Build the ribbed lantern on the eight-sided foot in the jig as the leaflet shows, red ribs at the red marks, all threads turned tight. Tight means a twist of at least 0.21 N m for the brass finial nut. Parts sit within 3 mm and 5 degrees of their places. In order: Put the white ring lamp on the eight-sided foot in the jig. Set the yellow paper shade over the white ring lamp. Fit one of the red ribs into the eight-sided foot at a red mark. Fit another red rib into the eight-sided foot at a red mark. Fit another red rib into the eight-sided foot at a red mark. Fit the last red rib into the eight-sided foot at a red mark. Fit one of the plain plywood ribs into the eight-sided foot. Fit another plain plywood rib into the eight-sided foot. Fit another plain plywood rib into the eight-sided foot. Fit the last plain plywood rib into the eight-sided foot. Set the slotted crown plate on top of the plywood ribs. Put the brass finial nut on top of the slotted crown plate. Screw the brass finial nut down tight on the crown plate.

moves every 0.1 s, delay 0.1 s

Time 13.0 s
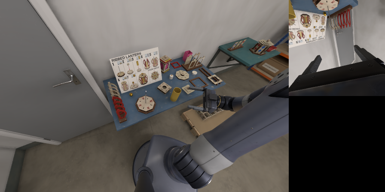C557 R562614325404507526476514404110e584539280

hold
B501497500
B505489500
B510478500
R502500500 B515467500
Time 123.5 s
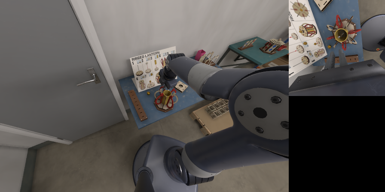C557 R530621349496597525550524417016e544524261

R501499494506482495500
R501500497503491498500
hold
R501500500500500500500
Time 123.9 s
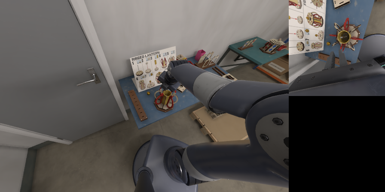C557 R530621347495594534574526439016e545524254

hold
hold
B505495500
B514485500
B525474501
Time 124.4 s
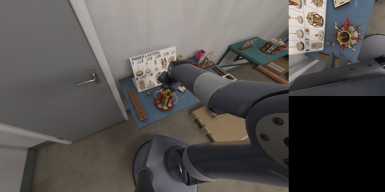C557 R530621347495594534575526439016e546524255

B534466501
B539461501
B541459502
B538461502
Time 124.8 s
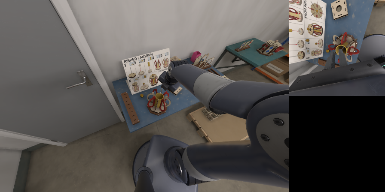C557 R531621347495594534574526439016e545524254

B533466501
B525474500
B515485500
hold
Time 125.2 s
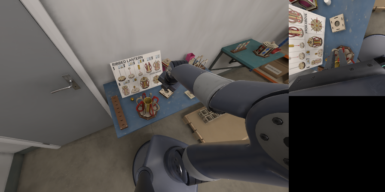C557 R530621346495594534574526439016e545524255

hold
hold
hold
hold
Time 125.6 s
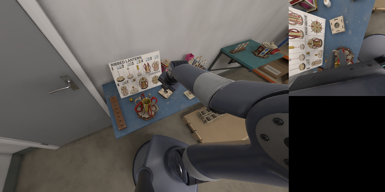C557 R530621347495594534574526439016e545524254

hold
hold
R507504507500499499539
R516509516500498498500
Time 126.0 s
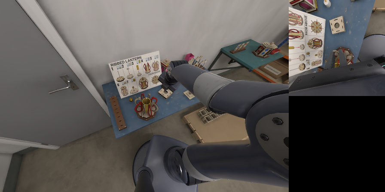C557 R531621347495594534575526439016e545524254

R527515528500496497500
R535520537500495496500
R540523543500494495500
R543525546500494495500
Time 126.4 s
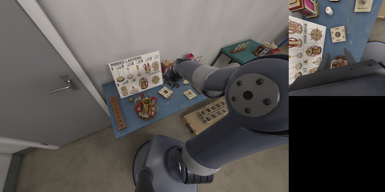C557 R543628360498594533579522443050e545526268

R543524547500494495500
R544525547500494494500
R544525547501494494500
R543525547501494494500
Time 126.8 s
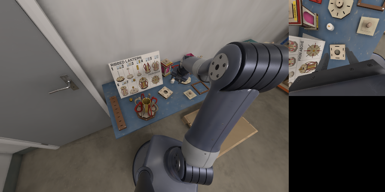C557 R561639381502595532586515451055e551534290

R542524546500494494500
R544525547500493494500
R543524546500493495500
R542523546500494495500
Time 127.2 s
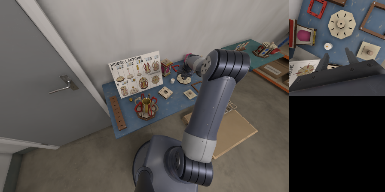C557 R580650401506594532591508460055e559549309

R540522544500495494500
R537522540500495495500
R524519527501496497500
R514517514501498498500
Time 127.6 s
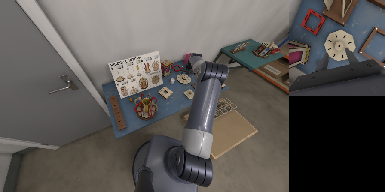C557 R596660419510594532594501467055e567571323

R505508505
R501502501
hold
hold
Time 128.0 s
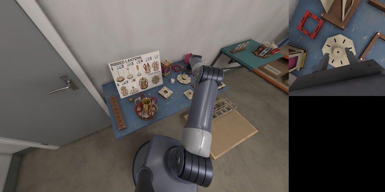C557 R598664421511594532595500468055e569578327

hold
hold
hold
R499498499
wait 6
R501506498
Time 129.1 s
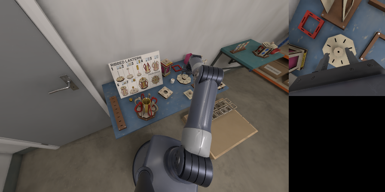C557 R598664421511594532595500468055e569578326

R502513498
R502518499
R501518499
R500514499
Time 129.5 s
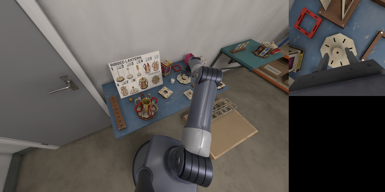C557 R598669421511594532595500468055e570580327

R500508499
R500502499
hold
hold
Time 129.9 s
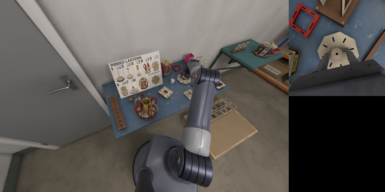C557 R598673421511594532595500468055e570582328

R500499499500499500460
R500499499500499500460
R500499499500500500460
R500499499500500500460
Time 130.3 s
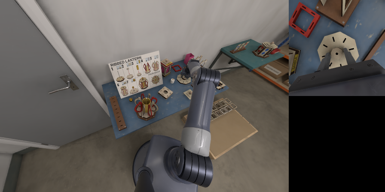C557 R598673421511594532595500469041e570582328

R500499499500500500464
hold
R500498499
R500490499
R500478499
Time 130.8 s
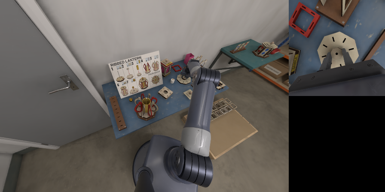C557 R598673421511594532595500468036e570582328

R497463496
R491454491500498500500
R478456480499495500500
R466465468499492500500
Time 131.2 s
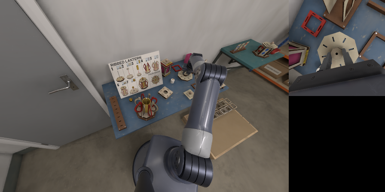C557 R595657418510594533596500470036e568573324

R458473461499490500500
R456478459499490500500
R455480458499490501500
R455480458499490501500
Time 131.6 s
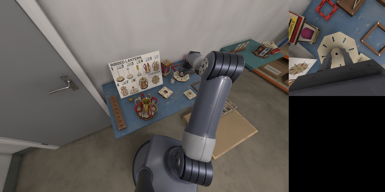C557 R577646402506594533599499484036e560553312

R455480459499489500500
R456480459499490500500
R455480458499490501500
R455479459499490501500
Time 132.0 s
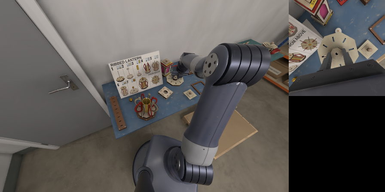C557 R558638385501595532600499499036e552539297

R455479459499489500500
R456480459500489500500
R455480459500490501500
R455480459500490501500
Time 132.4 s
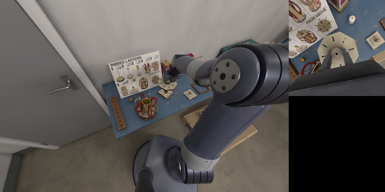C557 R539629367496595532599499515036e545529280

R455480459500489501500
R456479459500489501500
R456479460500490501500
R456481461501490501500
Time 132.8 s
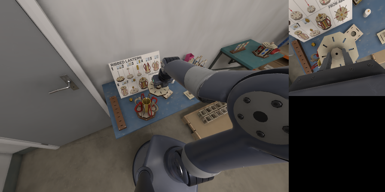C557 R522622352491595531596500528036e543525262

R460490465501491501500
R467500470500492500500
R480510482500495500500
R492516493
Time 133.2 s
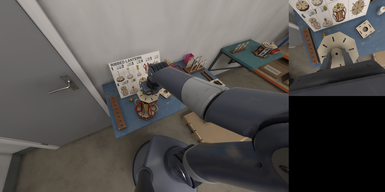C557 R504618336487594531591499542036e544523251

R499512499
hold
hold
hold
hold
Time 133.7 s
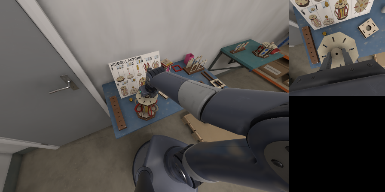C557 R503622335486594531591499542036e543523252

hold
R501500500
hold
hold
R501499500
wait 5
R501500499
R500503499
R500505499500500501500
R500505499
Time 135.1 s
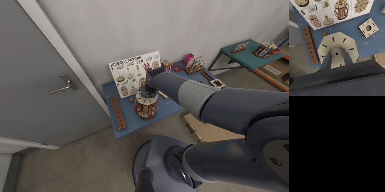C557 R503623335486594531591499542036e543524253

R501505499
R500505499
R500505499
R501505499
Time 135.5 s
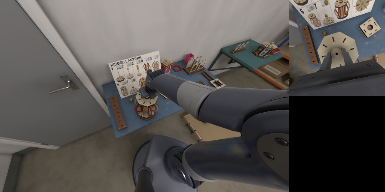C557 R503626335485594531591500542036e542524254

R501505499
R501505500
R501505499
R501505499
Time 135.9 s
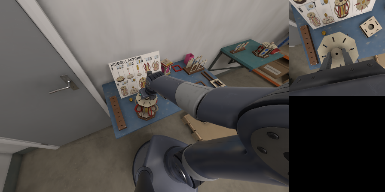C557 R503628335485594531591500542036e542524255

R501505499
R501505499
R501505499
R501505499
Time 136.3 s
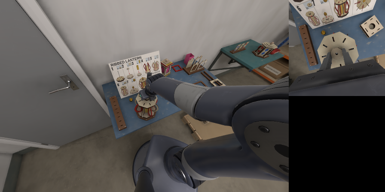C557 R503630335485594531591500542036e541524257

R501507499
R501499500
hold
R501495499
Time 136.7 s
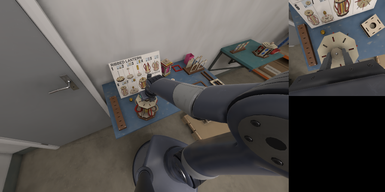C557 R503633335485594531591500542036e541524258

hold
hold
hold
R501494499
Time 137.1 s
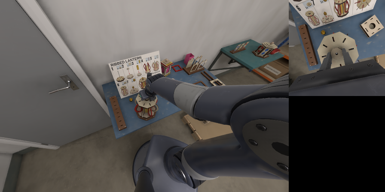C557 R503631335485594531591500542036e541524257

R501489499
R500486500
R500486500
R501486500
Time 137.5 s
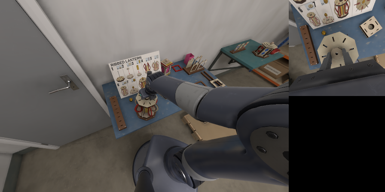C557 R503627335485594531591500542036e542524255

R501488500
R501492500
hold
hold
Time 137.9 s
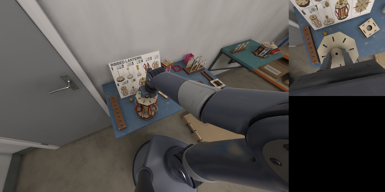C557 R503623335485594531591500542036e543524252

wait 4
R500501499
R500503499
R501505499
R501505499
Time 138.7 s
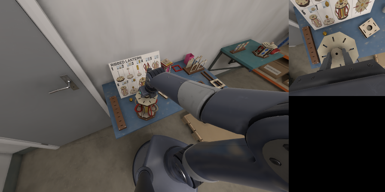C557 R502623335485594531591500542036e543524253

R501505500
R501505500
R501505500
R501505499
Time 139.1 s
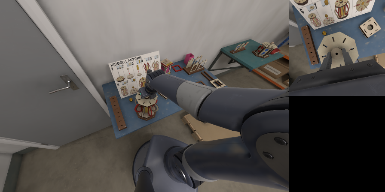C557 R503626335485594531591500542036e542524254

R501505499
R501505499
R501505500
R501505500
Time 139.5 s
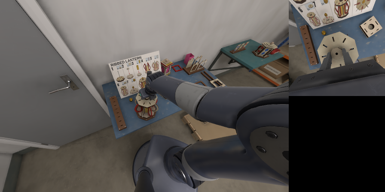C557 R503628335485594531591500542036e542524255

R500505499
R500505499
R501505499
R501505500
